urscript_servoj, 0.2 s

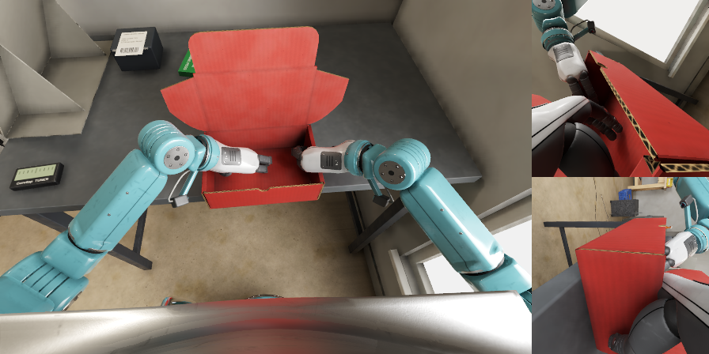R joints 12 29 -25 118 45 -52 -76, 468 -121 883, 73 4 -68, -4 100 1, 4, tips 10 38 122, 22 56 124, 4 57 124. L joints 27 20 -39 111 41 -70 -49, 439 36 867, 39 -1 -92, -4 100 -3, 72, tips 11 -3 124, 19 -93 125, 4 -89 125. Torso joints 329. Base. Camera 123 -3 1369, 51 -2 -86, -4 -100 0
servoj([0.2117, 0.5089, -0.4317, 2.0519, 0.7790, -0.9079, -1.3295]) # right
rq_move(245) # right
set_thumb([0.010, 0.038, 0.122]) # right
set_index([0.022, 0.056, 0.124]) # right
set_middle([0.004, 0.057, 0.124]) # right
servoj([0.4635, 0.3471, -0.6722, 1.9313, 0.7235, -1.2137, -0.8496]) # left
rq_move(63) # left
set_thumb([0.011, -0.003, 0.124]) # left
set_index([0.019, -0.093, 0.125]) # left
set_middle([0.004, -0.089, 0.125]) # left
set_torso([0.329])
set_base([0.000, 0.000, 0.0000])

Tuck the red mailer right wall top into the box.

servoj([0.2129, 0.5031, -0.4501, 2.0041, 0.7867, -0.8882, -1.3605]) # right
set_thumb([0.011, 0.038, 0.122]) # right
set_index([0.022, 0.057, 0.124]) # right
set_middle([0.004, 0.058, 0.124]) # right
servoj([0.4660, 0.3464, -0.6773, 1.9034, 0.7289, -1.2121, -0.8630]) # left
rq_move(103) # left
set_thumb([0.015, -0.009, 0.125]) # left
set_index([0.021, -0.087, 0.125]) # left
set_torso([0.328])
set_base([0.000, 0.000, 0.0001])
